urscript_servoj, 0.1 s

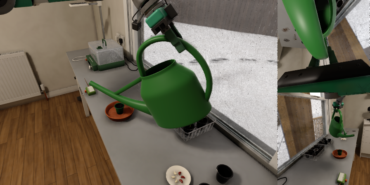R joints -14 90 86 106 -61 -66 -50, 475 -400 1210, 44 -47 -76, 73 68 0, 26. Torso joints 441. Camera 142 -794 1375, 36 76 -54, 89 -45 -3
servoj([-0.2468, 1.5684, 1.4986, 1.8576, -1.0636, -1.1567, -0.8805])
rq_move(195)
set_torso([0.441])

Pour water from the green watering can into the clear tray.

servoj([-0.2946, 1.5408, 1.4803, 1.7800, -1.1948, -1.0415, -0.5775])
rq_move(255)
